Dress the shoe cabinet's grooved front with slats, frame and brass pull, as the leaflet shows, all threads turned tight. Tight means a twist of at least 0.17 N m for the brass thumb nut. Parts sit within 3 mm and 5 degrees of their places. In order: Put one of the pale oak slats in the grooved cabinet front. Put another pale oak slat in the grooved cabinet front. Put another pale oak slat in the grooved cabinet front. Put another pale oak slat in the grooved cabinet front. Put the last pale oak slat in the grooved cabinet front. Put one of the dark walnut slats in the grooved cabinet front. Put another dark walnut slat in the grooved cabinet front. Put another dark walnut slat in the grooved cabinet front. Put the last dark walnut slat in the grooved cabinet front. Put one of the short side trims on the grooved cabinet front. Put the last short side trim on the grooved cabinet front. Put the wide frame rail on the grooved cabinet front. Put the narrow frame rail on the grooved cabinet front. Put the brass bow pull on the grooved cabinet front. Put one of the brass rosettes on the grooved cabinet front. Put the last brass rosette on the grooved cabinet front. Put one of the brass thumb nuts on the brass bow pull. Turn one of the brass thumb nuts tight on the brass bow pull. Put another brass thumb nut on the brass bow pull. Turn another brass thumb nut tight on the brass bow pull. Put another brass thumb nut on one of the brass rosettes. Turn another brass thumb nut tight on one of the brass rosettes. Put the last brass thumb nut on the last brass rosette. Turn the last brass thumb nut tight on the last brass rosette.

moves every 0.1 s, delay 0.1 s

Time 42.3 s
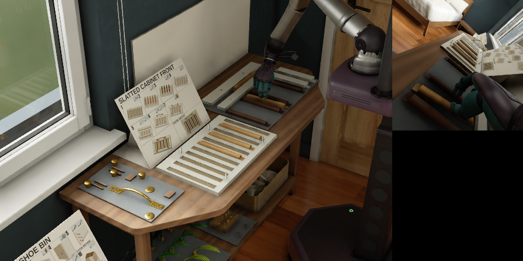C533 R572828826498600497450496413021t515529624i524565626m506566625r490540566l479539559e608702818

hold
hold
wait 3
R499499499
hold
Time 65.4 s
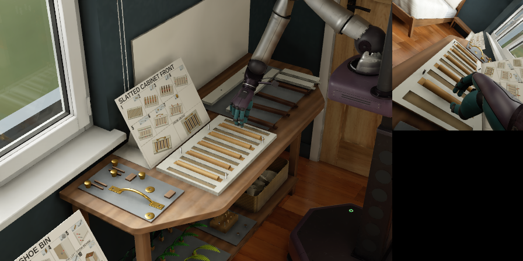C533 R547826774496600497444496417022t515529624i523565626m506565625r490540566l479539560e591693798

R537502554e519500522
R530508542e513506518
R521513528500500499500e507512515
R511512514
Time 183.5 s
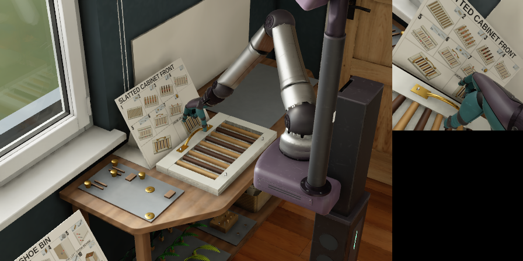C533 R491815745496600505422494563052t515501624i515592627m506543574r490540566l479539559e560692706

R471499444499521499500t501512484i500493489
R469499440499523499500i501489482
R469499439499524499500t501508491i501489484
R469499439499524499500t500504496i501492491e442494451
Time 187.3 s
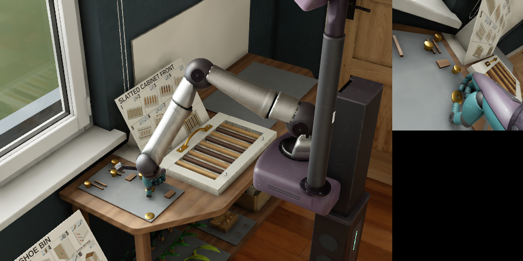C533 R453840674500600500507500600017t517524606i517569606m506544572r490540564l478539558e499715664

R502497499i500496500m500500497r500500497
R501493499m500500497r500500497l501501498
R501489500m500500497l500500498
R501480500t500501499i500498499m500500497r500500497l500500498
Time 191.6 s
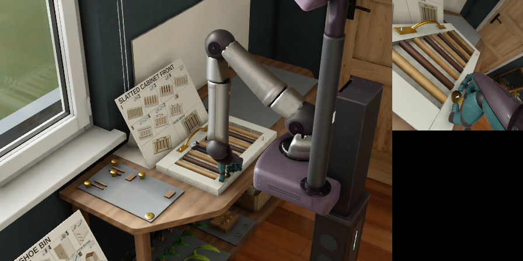C533 R522834687500600500544500590019t517522606i517570607m506544568r490541560l478541555e515697678

Rm500500503r500500502l500499502
Rm500500504r500499503l501498503
Rm500500504r500499503
Rm500500503r500499503l501499502
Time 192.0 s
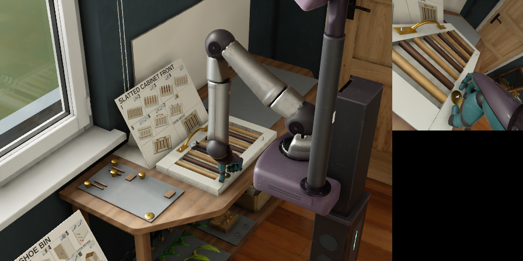C533 R522834687500600500544500590024t516520606i516574607m506544573r491540564l479539558e515697678

Rm500500502
R500493500r499500502l500500501
R498482498500501501500m500500501
R488476491500504501500l500501501
R472477479500508501500
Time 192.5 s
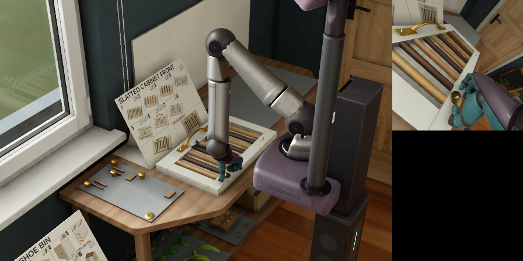C533 R521830686500600500546500589024t516520606i516574607m506544574r490540566l479539559e517693676

R457485468500512500500
R447492461500514500500
R445497458499516499500
R444499457499516500500
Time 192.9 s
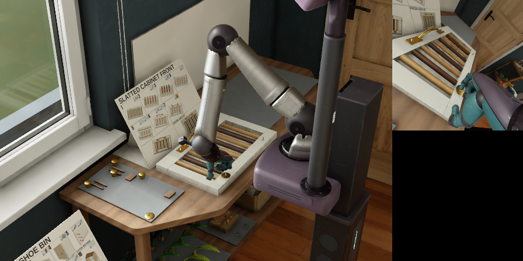C533 R507826676499600501556500583024t516520606i516574607m506544574r490540566l479539559e514693671

R444499457499516500500
R443499457500516500500
R443499457500516500500
R443500458500516500500
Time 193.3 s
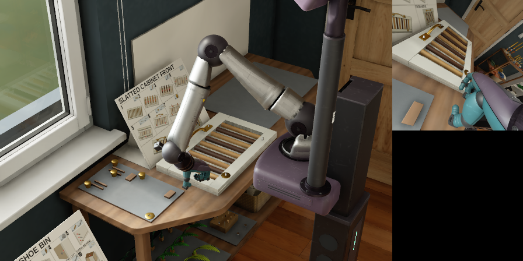C533 R486826660500600501573499569024t516520606i516574607m506544574r490540566l479539559e506701666

R444500458499516501500
R444500458499516501500
R445502459499516501500
R448508461500515501500
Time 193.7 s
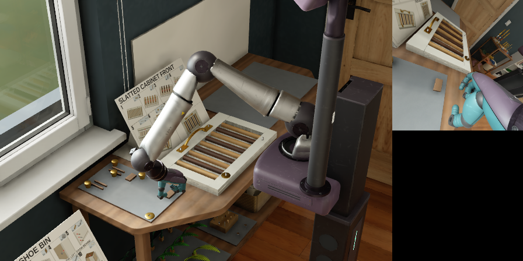C533 R469826648500600500583500556024t516520606i516574607m506544574r490540566l479539559e499712659

R458516468500512501500
R473524480e485539476
R487523491500504501500
hold
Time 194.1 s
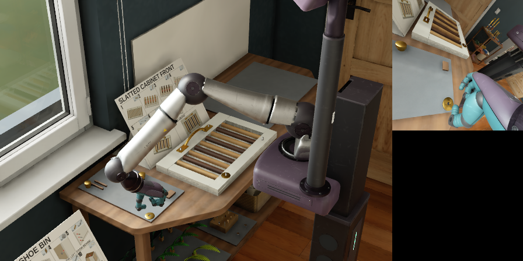C533 R455832638500600500589500545024t516520606i516574607m506544574r490540566l479539559e493726650

R500506500
hold
hold
hold
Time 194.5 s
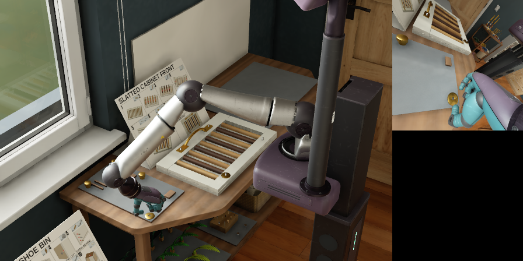C533 R455835637500600500590500544024t516520606i516574607m506544574r490540566l479539559e493727650

R501504500
R501510500
R502516500500499499500
R502516500
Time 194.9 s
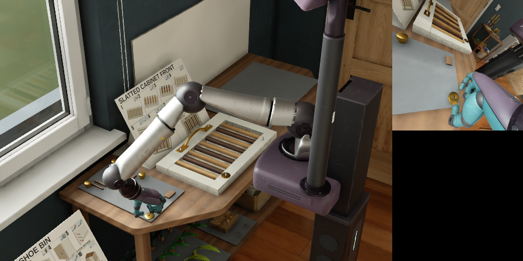C533 R455838637500600500590500544024t516520606i516574607m506544574r490540566l479539559e492729650

R502512500
hold
hold
Rt501504500i500496501
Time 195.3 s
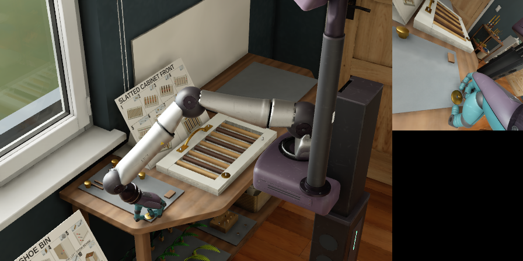C533 R455840637501600500590499545024t516520606i517574607m506544574r490540566l479539559e492732649

hold
hold
Rt501503500i501496501
Ri500496501
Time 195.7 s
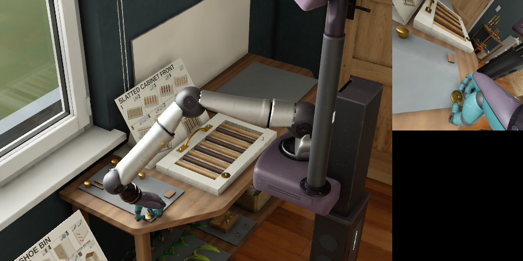C533 R455840637501600501590499545018t517523606i517570607m506544574r490540566l479539559e492732649

Ri500496501
Ri500498501
Ri500499500m500500499
Rt500502499i501497499m500500497r500500497l500500498
R500499501
R500496501t500503499i501495499m500500497l501500497
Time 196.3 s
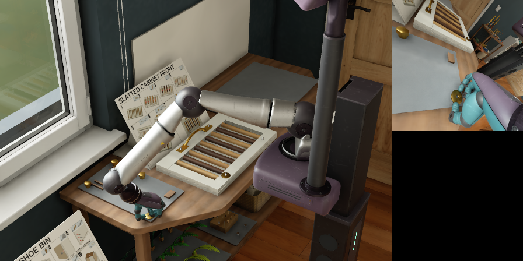C533 R455840637501600500590499545016t517525606i518568607m506544572r490540564l478539558e492732649

R501493501m500500497r500500497
R501488500t500504499m500500497l501501498
R502480500i500495498m500500497r500500497l500500498
R503472502
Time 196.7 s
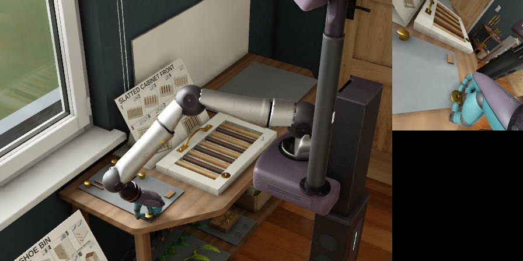C533 R455837637500600500590499545016t517525607i517568608m506544568r490540561l479540555e492729650

R512467512m500500497r500501497l500500498
R524467524
R537476537e518459531
R545487544m500501497r500501498l500501498e521463534
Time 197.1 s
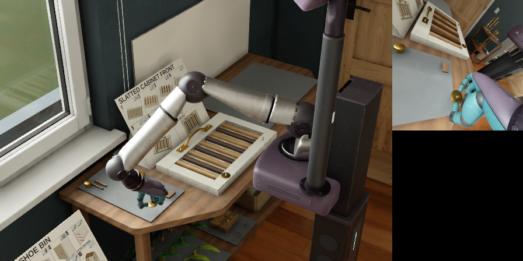C533 R462827646500600500589500545016t517525607i517568608m506544565r490541558l478540553e496717657

R549496548e522469534
R550499549e523473534
R551499550r500501499l500501499e524475532
R551499550e525477531
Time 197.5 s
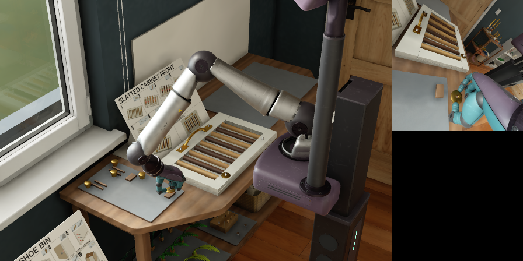C533 R477826660500600500589500545016t517525607i517568608m506545563r490542557l478541552e504707668

R551499549e526479529
R550499550e527481529
R550499549e527482526
R550499550e528483525
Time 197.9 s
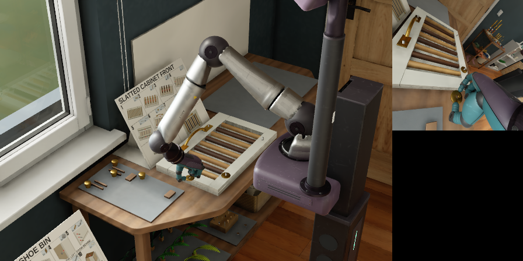C533 R493826676500600500590500545016t517525607i517568608m506545563r490542556l478542551e513700678

R551499550e528484523
R551499550e528486523
R551499549e528487522
R550499549e529489521
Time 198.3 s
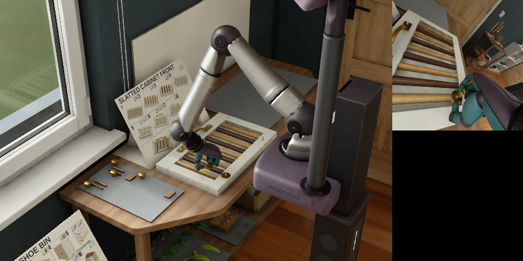C533 R510826693500600500590500545016t517525607i517568608m506545563r490542556l478542551e523695686

R550499549e529491520
R550499549e529492519
R550499550500500500500e529493518
R551500549
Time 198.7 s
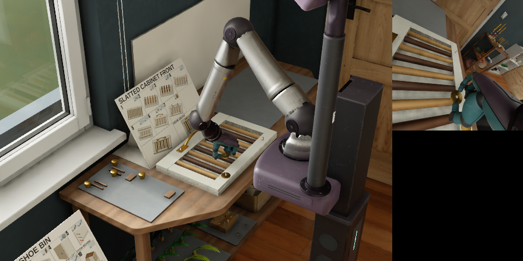C533 R528826712500600500590500545016t517525607i517568608m506545563r490542556l478542551e532692692

R550499549
R550499549
R550499549
R550500549
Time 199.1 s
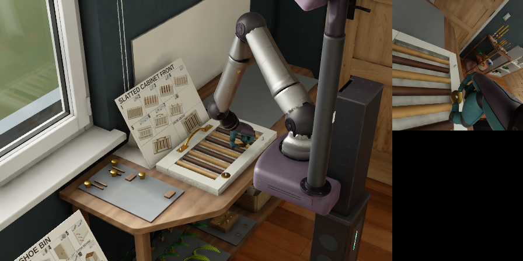C533 R542826727500600499590500544016t517525607i517568608m506545563r490542556l478542551e543691698

R549499548
R546500545
R536506535
R525512524
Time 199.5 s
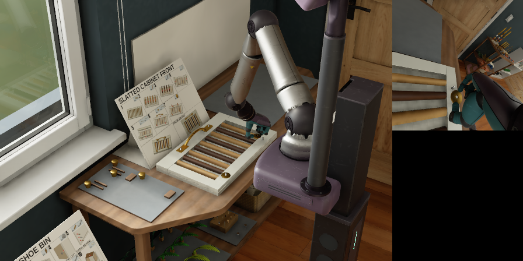C533 R558827742500600499590500544016t517525607i517568608m506545563r490542556l478542551e552692704

R513511512
hold
R502501501
hold
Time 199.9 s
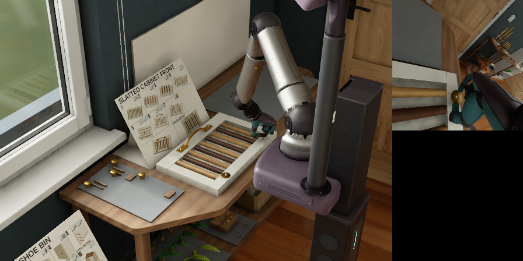C533 R561830745500600500590500545016t517525607i517568608m506545563r490542556l478542551e553695706

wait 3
R500500499
hold
hold
R500502497
R501505495
R501507495
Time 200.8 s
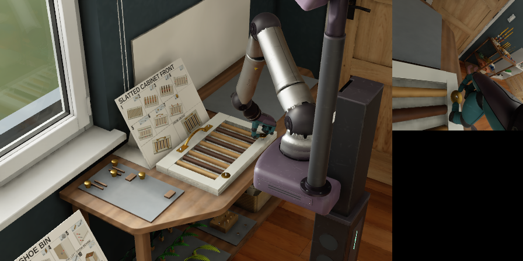C533 R561831745500600500590500544016t517525607i517568608m506545563r490542556l478542551e553696706

R501507497
hold
R500503499
hold
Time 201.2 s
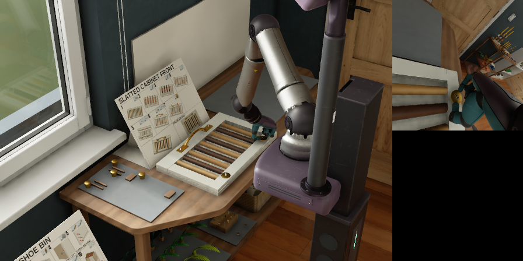C533 R561833744500600500590500544016t517525607i517568608m506545563r490542556l478542551e552697707

R500500499
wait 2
R500503499
R500506499
R500507499
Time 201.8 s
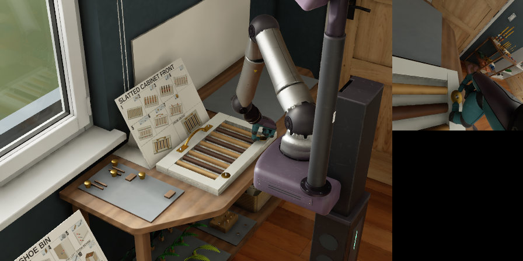C533 R561834744500600500590500544016t517525607i517568608m506545563r490542556l478542551e552698707

hold
hold
hold
R500500499t500502499i501497500
Rt500499500i500499500
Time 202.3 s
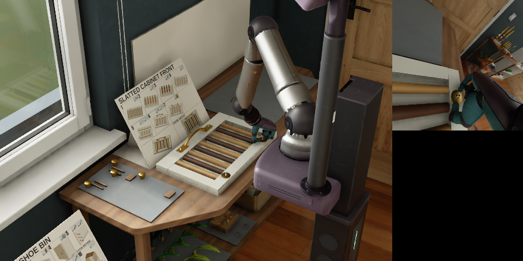C533 R561835744500600500590500544016t517525607i517568607m506545563r490542556l478542551e551699708

R500499499t500498500i500502500
Rt499495500i499504500
Rt499495500i499507500m500499503r500499502l500499501
Rm500500506r500499504l500500503
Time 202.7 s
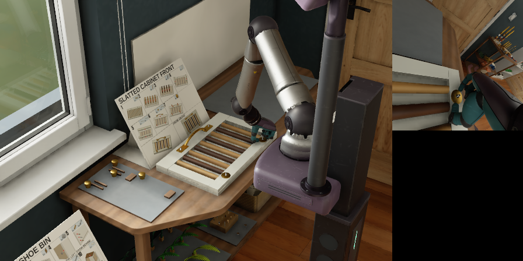C533 R561835744500600500590500545022t517521607i517572607m506544563r490542557l478542551e551699707

Rm500500506l500499503
Ri500501500m500500506r500499507l501497504
Rm500499505r500499505l501498505
Rm500499504r500499505l500500503
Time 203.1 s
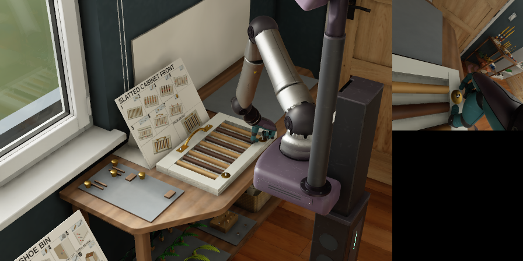C533 R561834744500600500590500545025t516519607i516575607m506544571r490540564l478539556e551699707

R501494499m500500503r500500502l500501503
R501484499l501500502
R501471499l501500501
R500459500l501499501
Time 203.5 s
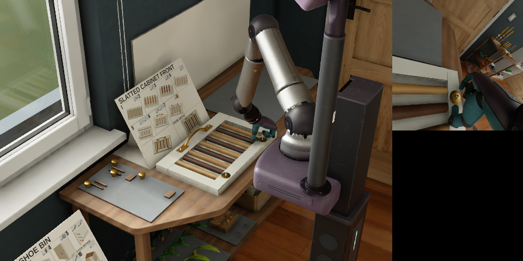C533 R561830744500600500590500545025t516519607i516575607m506544574r490540566l479539559e553695706

R500455499
R500459499
R501471499
R501484500
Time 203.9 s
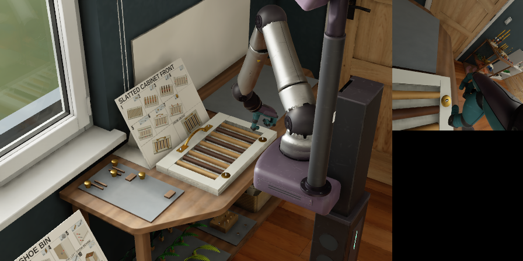C533 R561817744500600500590500545025t516519607i516575607m506544574r490540566l479539560e557685699

hold
hold
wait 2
Rt501498504i500503506m500500504
Rt503491513i501513515m499502521
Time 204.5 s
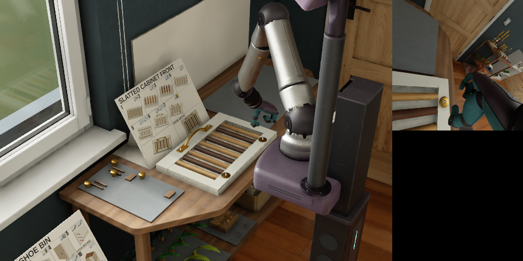C533 R561815744500600500590500544026t516519607i516576609m506544575r490540566l479539560e558684699

Rt501480517i503523517m498523542
Rt497473512i505524510m500555545
Rt498479504i505513503m501554529
Rt498488499i505505499m502536510
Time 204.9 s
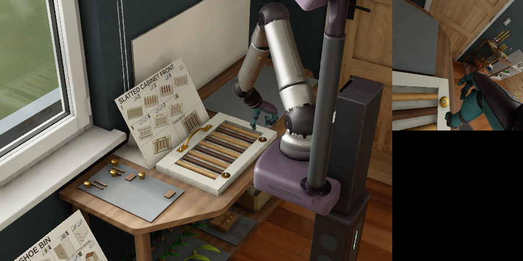C533 R561815744500600500590500544079t516496624i520601625m505578623r490540566l479539560e558684699

Rt499495499i503503499m501518500
hold
Rt500499500
hold
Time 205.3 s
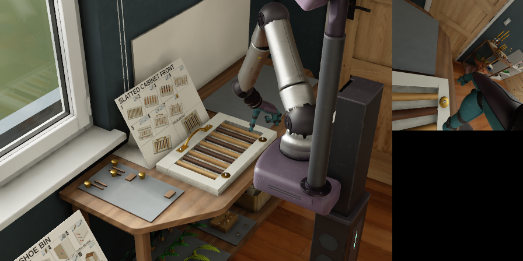C533 R561815744500600500590500545096t515488623i524605624m506605626r490540566l479539560e558684699

R497499497t500509501i500487501m500491500
R488499492501499501500t500512501i500484501m500488500
R475499486502498502500t500512501i500486501m500488500
R461499478503496502500t500510501i500488500m500488500
